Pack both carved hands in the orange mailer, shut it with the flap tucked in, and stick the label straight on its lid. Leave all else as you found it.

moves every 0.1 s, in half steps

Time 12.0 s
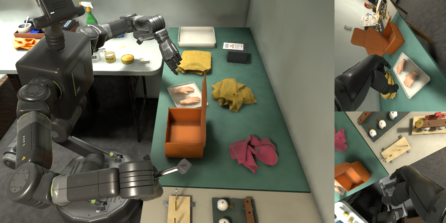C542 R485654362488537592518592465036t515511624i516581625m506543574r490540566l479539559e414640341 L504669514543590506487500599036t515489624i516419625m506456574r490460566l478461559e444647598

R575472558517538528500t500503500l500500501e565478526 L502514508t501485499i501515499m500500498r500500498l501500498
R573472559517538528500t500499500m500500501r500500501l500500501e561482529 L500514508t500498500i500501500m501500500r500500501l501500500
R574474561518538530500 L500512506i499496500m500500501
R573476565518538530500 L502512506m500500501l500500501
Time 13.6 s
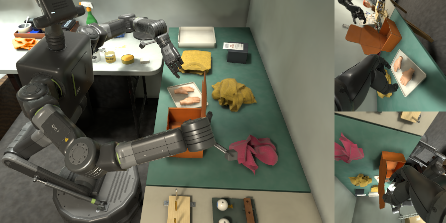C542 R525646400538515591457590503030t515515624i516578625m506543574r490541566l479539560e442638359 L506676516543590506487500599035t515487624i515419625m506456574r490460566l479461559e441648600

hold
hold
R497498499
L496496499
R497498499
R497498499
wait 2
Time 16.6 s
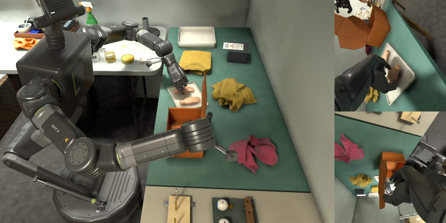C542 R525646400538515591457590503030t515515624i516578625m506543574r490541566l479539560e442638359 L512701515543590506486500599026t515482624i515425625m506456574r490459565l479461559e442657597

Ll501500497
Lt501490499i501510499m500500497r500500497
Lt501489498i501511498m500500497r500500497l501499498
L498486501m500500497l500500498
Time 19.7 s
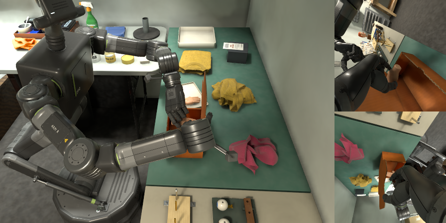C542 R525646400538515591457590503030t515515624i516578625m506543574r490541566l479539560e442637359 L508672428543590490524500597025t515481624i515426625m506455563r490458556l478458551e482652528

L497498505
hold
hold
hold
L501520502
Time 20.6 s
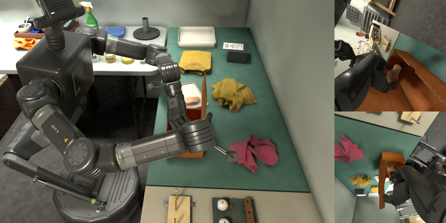C542 R525646400538515591457590503030t515515624i516578625m506543574r490541566l479539560e442637359 L509685428542590490525500597025t515481624i515426625m506455563r490458556l478458551e480659529

L501572504
L499560503
L499544503
L498530501
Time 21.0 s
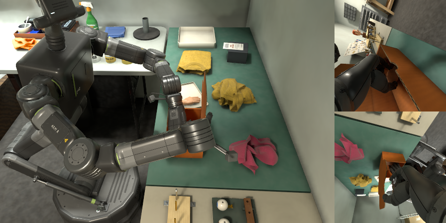C542 R525646400538515591457590503030t515515624i516578625m506543574r490541566l479539560e442637359 L510698428543590489525500597025t515481624i515426625m506455563r490458556l478458551e478666530

L499522503
hold
L499502503
hold
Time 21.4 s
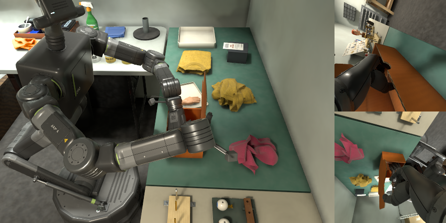C542 R525646400538515591457590503030t515515624i516578625m506543574r490541566l479539560e442637359 L510701428543590489524500597025t515481624i515426625m506455563r490458556l478458551e477668530

hold
Lt502492499i501508499
Lt500497500i500503500
Lt500501500i500499500
Lt500501500i500499500
Lt500502500i500498500
Lt500502500i500498500
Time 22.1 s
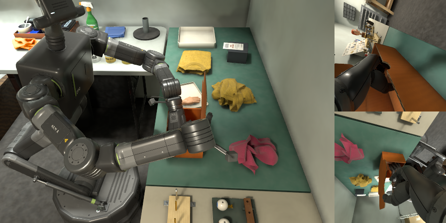C542 R525646400538515591457590503030t515515624i516578625m506543574r490541566l479539560e442637359 L510701428543590490524500597029t515483625i515423625m506455563r490458556l478458551e477668530

Lt500506500i500495500m500500502r500501501l500501501
Lt500505500m500501506r500503503
Lr500502506l501502505
Lt500501500m500500506l501501504
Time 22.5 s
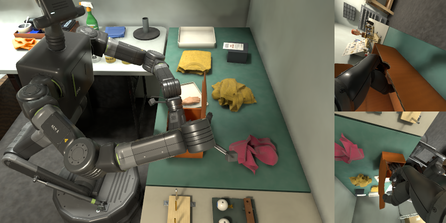C542 R525646400538515591457590503030t515515624i516578625m506543574r490541566l479539560e442637359 L510701428543590489524500597036t515488625i515419625m506456568r490460560l478460554e477668530

L499494503m500500506l501502504
L497476505r500500502l501502503
L494454508r500500502
L491432511m500500501r500500502l500500502
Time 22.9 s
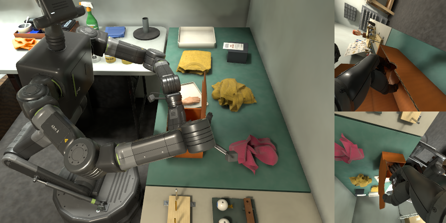C542 R525646400538514591457590503030t515515624i516578625m506543574r490541566l479539560e442637359 L509696429543590489524500597036t515488625i515419625m506456574r490460563l479462558e478666531

L488418514r500500502e517456507
L485400517r500500502e518446509
L481396525500498500500l500499501
L483408552500492500500
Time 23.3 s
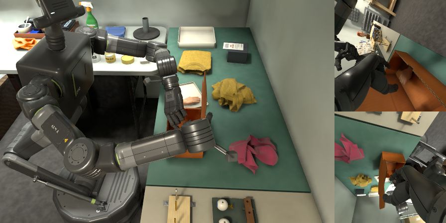C542 R525646399538514591457590503030t515515624i516578625m506543574r490541566l479539560e442637359 L506675433543590490524500597036t515488625i515418625m506456574r490460566l479461559e481656533

L488434583501486502500
L499460609501482502500
L504480620500480500500
L509494621500476500500
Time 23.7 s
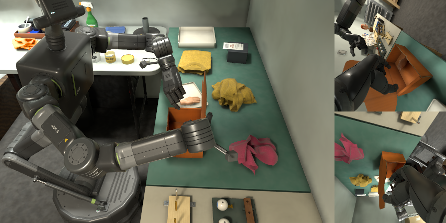C542 R525646400538515591457590503030t515515624i516578625m506543574r490541566l479539560e442637359 L506668453544590494512500599036t515488625i515418625m506456574r490460566l479461559e479653550

L510500620501472502500
L514506613501466502500
L518516603500458500500
L522524590502454499500e466500559
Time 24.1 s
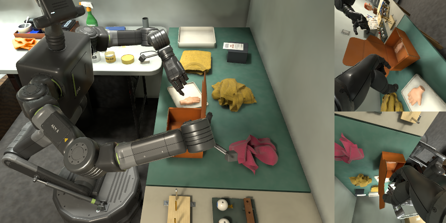C542 R525646400538515591457590503030t515515624i516578625m506543574r490541566l479539560e442637359 L509671479543590507484501599036t515488625i515418625m506456574r490460566l479461559e471654568

L521526575502454499500
L520522559500460500500
L513518542500470500500
L508510525500482500500
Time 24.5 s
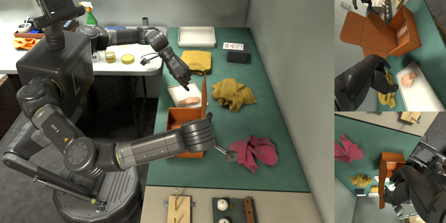C542 R525646400538515591457590503030t515515624i516578625m506543574r490541566l479539560e442637359 L513675490540590518459500591036t515488625i515418625m506456574r490460566l479461559e466655576

L502504512502492499500
L499500504
L498498501500500500500
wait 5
L497498499
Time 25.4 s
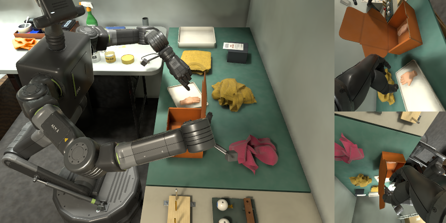C542 R525646400538515591457590503030t515515624i516578625m506543574r490541566l479539560e442637359 L514676491540590519457500590036t515488625i515418625m506456574r490460566l479461559e466655576

hold
hold
hold
L506522505500498500500
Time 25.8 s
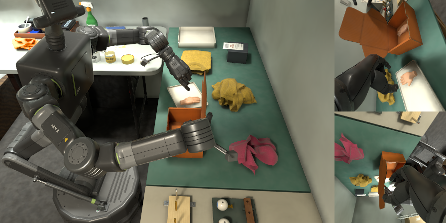C542 R525646400538515591457590503030t515515624i516578625m506543574r490541566l479539560e442637359 L514676491540590519457500590036t515488625i515418625m506456574r490460566l479461559e466655576

L515548508
L523574512500496500500
L525584513500496500500
L516578510
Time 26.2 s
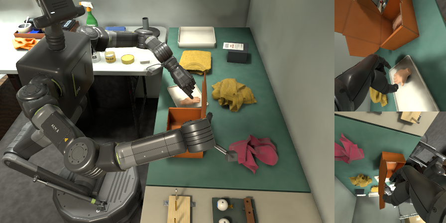C542 R525646400538515591457590503030t515515624i516578625m506543574r490541566l479539560e442637359 L518692493538590520455499589036t515488625i515418625m506456574r490460566l479461559e463661577

L506564505
L501544502
L498530501
L498514501
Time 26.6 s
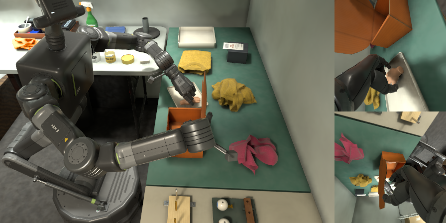C542 R525646400538515591457590503030t515515624i516578625m506543574r490541566l479539560e442637359 L519701493539590520455500589036t515488625i515418625m506456574r490460566l479461559e460666577

hold
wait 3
Lt500497500i500503500
Lt500495500i500505500
Li500505500
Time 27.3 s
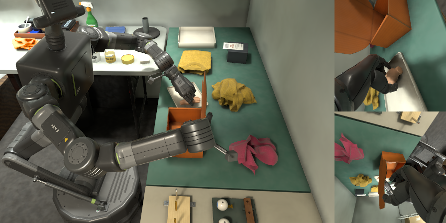C542 R525646400538515591457590503030t515515624i516578625m506543574r490541566l479539560e442637359 L519701493539590520455500589031t515485625i515422625m506456574r490460566l479461559e460666577

L498498501t500496500i500505500
Lt500496500i500505500
Lt500501500i500501500
Lt501496499i501504499
Lt501492499i501508499m500500497r500499498l500500498
Lt501489499i501510499r500500497l501500497
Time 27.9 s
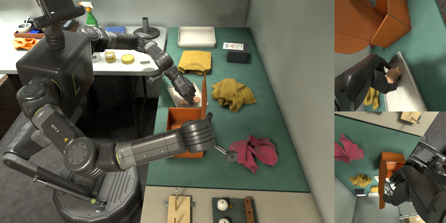C542 R525646400538515591457590503030t515515624i516578625m506543574r490541566l479539560e442637359 L519701493539590520455500589028t515483624i515425625m506456573r490460565l479461559e460666577

Lt500489499i501510499m500500497
L498494501t500489498i501510498m500500497r500500497l501499497
L498480501m500500497r500500497
L497460499t501489498m500500497l500500498
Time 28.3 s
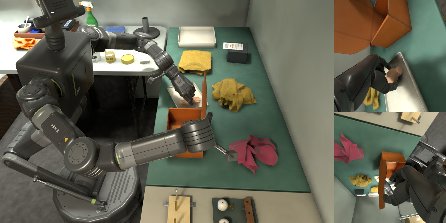C542 R525646400538515591457590503030t515515624i516578625m506543574r490541566l479539560e442637359 L519700493539590520455500589026t515482624i515426625m506456569r490460561l479460555e461666577

L492434488500504500500m500500497r500500497l500500498e521470493
L485414473500510500500e529462485
L480402456500516500500m500500497r500499497l500499498e537460472
L474402443500520500500
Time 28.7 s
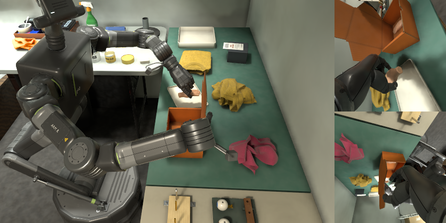C542 R525646400538515591457590503030t515515624i516578625m506543574r490541566l479539560e442637359 L517684488540590517461500592026t515482624i515426625m506456566r490460558l479460553e466659574

L468416424500524500500
L467434408500528500500m500499498r499499499l500499499
L470458396500526500500
L476478390500524500500
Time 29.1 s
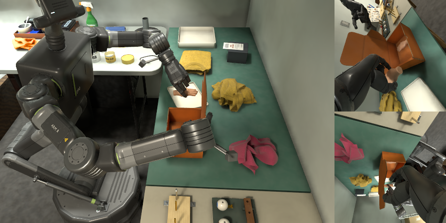C542 R525646400538515591457590503030t515515624i516578625m506543574r490541566l479539560e442637359 L511671472542590511476500597027t515482624i515426625m506456563r490459557l478459552e475653560

L484496390499518498500r500499499
L494506393499512498500
L500510418498508501500
L499508444498506501500
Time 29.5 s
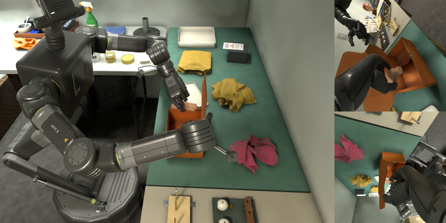C542 R525646399538514591457590503030t515515624i516578625m506543574r490541566l479539560e442637359 L509671447543590506488499599027t515482624i515426625m506455563r490458556l478458551e481653541

L500504473
L499500490
L499498498
hold
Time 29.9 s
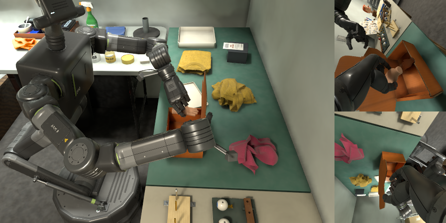C542 R525646400538515591457590503030t515515624i516578625m506543574r490541566l479539560e442637359 L509672443543590505489500599027t515482624i515426625m506455563r490458556l478458551e481654538

hold
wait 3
L497498505
hold
hold
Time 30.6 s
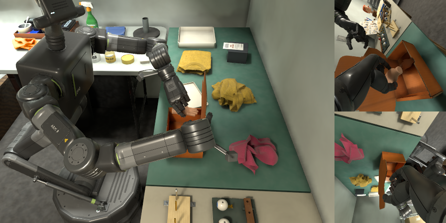C542 R525646400538515591457590503030t515515624i516578625m506543574r490541566l479539560e442637359 L509672443543590505489500599027t515482624i515426625m506455563r490458556l478458551e481654538

L499496503
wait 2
L501520502
R499498504 L505546503e494520508
R504498520501500502500 L507570502
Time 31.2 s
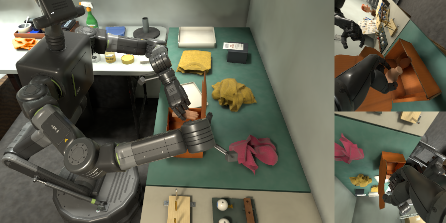C542 R525646400538515591457590503030t515515624i516578625m506543574r490541566l479539560e442637359 L510678443543590505489500599027t515482624i515426625m506455563r490458556l478458551e481656539

R511498534502500506500 L507578502
R512498544500498506500 L505582503
R510500545499498504500 L503574503499502498500
R505498542 L499558503
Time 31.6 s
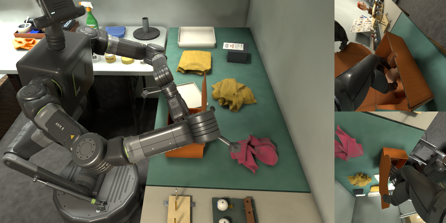C542 R528647408537516592454589503030t515515624i516578625m506543574r490541566l479539560e446637363 L511695443544590504490500600027t515482624i515426625m506455563r490458556l478458551e478664541

R502498539 L496542501
R500496534 L498528501
R499498532 L499522503
R498498521 L499512503
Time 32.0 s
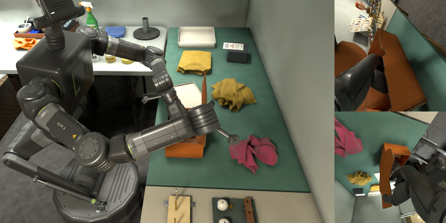C542 R528647415537516592454589503030t515515624i516578625m506543574r490541566l479539560e447638364 L511701443544590504490500600027t515482624i515426625m506455563r490458556l478458551e476668541

hold
hold
hold
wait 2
R499496504
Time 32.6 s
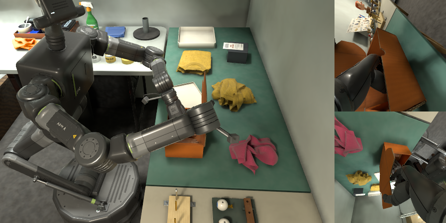C542 R528647415537515592454589503030t515515624i516578625m506543574r490541566l479539560e447638364 L511701443544590504490500600027t515482624i515426625m506455563r490458556l478458551e476669541

hold
hold
R497498503
hold
Lt501492499i500508499
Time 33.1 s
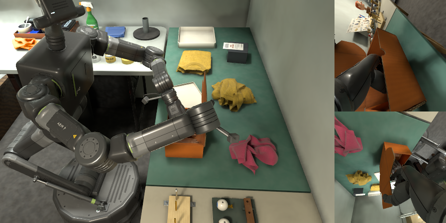C542 R528647415537515592454589503030t515515624i516578625m506543574r490541566l479539560e447638364 L511701443544590504490500600027t515482624i515426625m506455563r490458556l478458551e476669541

Lt500497500i500503500
Lt500501500i500499500
Lt500501500i501499500
Lt500502500i501498500
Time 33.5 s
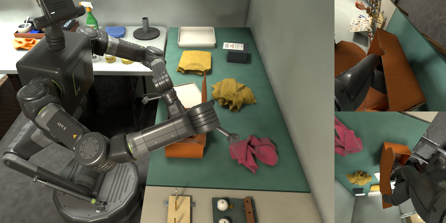C542 R528647415537515592454589503030t515515624i516578625m506543574r490541566l479539560e447638364 L511701443544590504490500600029t515484624i515424625m506455563r490458556l478458551e476669541

Li500499500
R497498503499502496500 Li500499500
R490500503497504470500e463516463 L498504501502500499500m500501504r500502502l500501502
R484502503494506439500e430534436 L498510501504500499500i500499500m500502507r500502506l500501503
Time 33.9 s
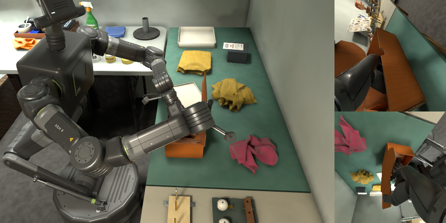C542 R528647416540512591467594503031t515515624i516578625m506543574r490541566l479539560e444639361 L511702443544590505490500600031t515485624i515423625m506456565r490459557l478459552e476669541

R478506503492506421500e413546431 L498512501506500500500m500502507
R474512504492502406500 L498516501m500500505r500500504
R475522501491498398500t498500500i500499500 L499518503504498501500i501498500r500500502l500500502
R480534502490494401500t496501500
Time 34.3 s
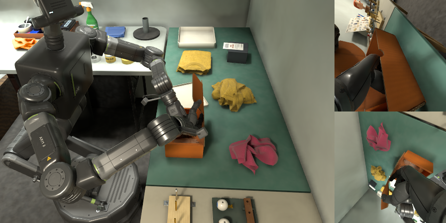C542 R522649416540489591532595498031t519514624i514576625m506543574r490541566l479539560e426650349 L511702443545589506490498599030t514485624i514424625m506457571r490460563l478459555e476669540

R485542500488490414500t494501500 L501518504505500503500i502497501r500500501
R492548500488492437500t494502500i501504501 Li502497501l501500501
R496552499491494457500t493503500i501506501 Li503496501
R500556500t493502500i501508501
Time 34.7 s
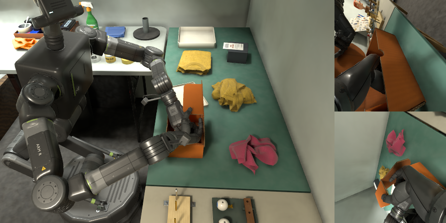C542 R519657417529481594567574494030t518514625i515574625m506543574r490541566l479539560e416662347 L511702443545589506490498599030t515485624i514424625m506457571r490460563l479460556e476669540

R504556501500500500500t493503500i501508501 Lt501499500l500501501
R508548500505502517500t493504499e503504501 Li503495501
R508540500505504524500i500506500
R506524500503504518500t496506499 Li504494501
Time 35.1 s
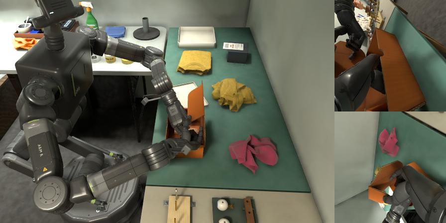C542 R520666417532482593559580495034t512513624i516580626m506543574r490541566l479539560e415664348 L511702443545589506490499599030t515485624i514424625m506456571r490460563l478460557e476669540

R503508497501502510500
R498496480500500508500t502507499i500496499
R491486459500500508500t503513499i500487499m500500497r500500497l500500498 Li503494501
R487478439496494501500t504519497i501479497l501500497 L497520503
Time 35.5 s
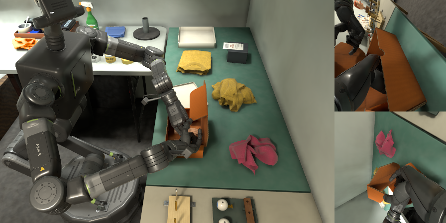C542 R519665411534483593555583495023t514520624i515573625m506543573r490541565l479539559e414662346 L511702443545589506490499599030t515485624i515423625m506456571r490460563l478460557e476669540

R485480431490486488500t502498500i499502500m500500501r500500501l501500500 Li503493501
R487488433477472467500t501491501i499509501m500500502r500500502l500500502
R489496438467460449500l500500502
R491500444462454440500i500504500 Li503492501
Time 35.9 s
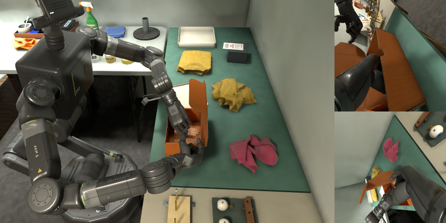C542 R515663397509495599576565496030t515516624i515578626m506543574r490541566l479539560e413663346 L511702443545589506490499599030t515485624i515423625m506456571r490460563l478460557e476669540

R492502448462454440500
R498502453462454440500
R506502460462454439500
R522504476462454439500 Li503491501
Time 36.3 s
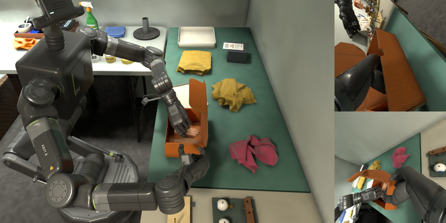C542 R514665388483520597594533510031t515515624i515578625m506543574r490541566l479539560e423664351 L511702443545589506490499599030t515485624i515423625m506456571r490460563l478460557e476669540

R535506491462454440500
R542510501462454440500
R543510503462454439500
R538508513460454439500 Li503490501
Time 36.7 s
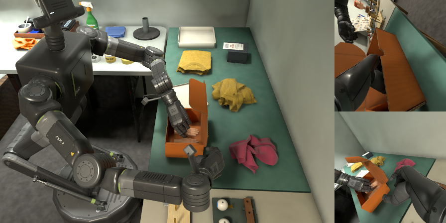C542 R522669386469558575591495541031t515515624i515578625m506543574r490541566l479539560e442656363 L511702443545589506490499599030t515485624i515423625m506456571r490460563l478460557e476669540

R528506523462456440500
R505504530467464449500e510488505
R484506528473474460500
R466506517478494471500
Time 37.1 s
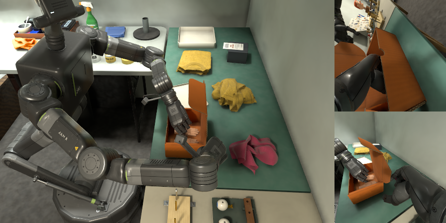C542 R523671391478582553574479564031t515515624i515578625m506543574r490541566l479539560e446652365 L511702443545589506490499599030t515485624i515423625m506456571r490460563l478460557e476669540

R457506511483510480500 Li502490501
R453506511484520484500 Li502489501
R452508521483526485500
R449512533478532482500
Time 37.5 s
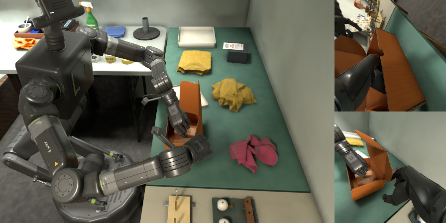C542 R514673394497590543581477555031t515515624i515580625m506543574r490541566l479539560e428660353 L511702443545589506490499599030t515484624i515423625m506456571r490460563l478460557e476669540

R451518543471536482500
R455522552469540482500i501498500
R464526558468544485500i501497500 Li503488501
R472528559469544487500
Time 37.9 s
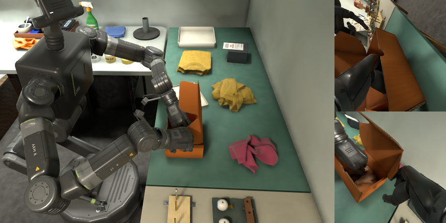C542 R507677401516596523590476537031t515515624i515579625m506543574r490541566l479539560e413659345 L511702443545589506490499599030t515484624i515423626m506456571r490460563l478460557e476669540

R485526553476540491500 Li503488500
R495526545486536494500
R500526527493524498500
R500526515497514499500i500500501
